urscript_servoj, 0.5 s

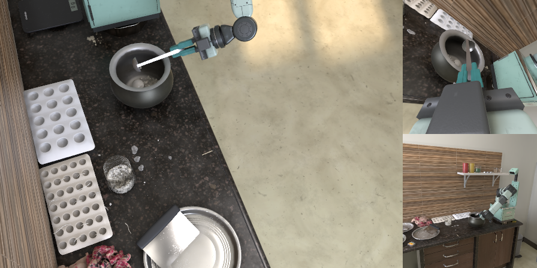R joints -66 70 -42 90 -7 81 84, 367 95 185, -21 -91 -36, -68 -13 72, 10. Camera 1192 -155 1204, -45 19 -87, 34 94 4
servoj([-1.1460, 1.2188, -0.7319, 1.5775, -0.1248, 1.4221, 1.4662])
rq_move(227)

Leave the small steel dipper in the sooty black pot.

servoj([-0.9064, 0.8437, -0.5805, 1.7685, -0.1154, 1.1971, 0.9303])
rq_move(252)
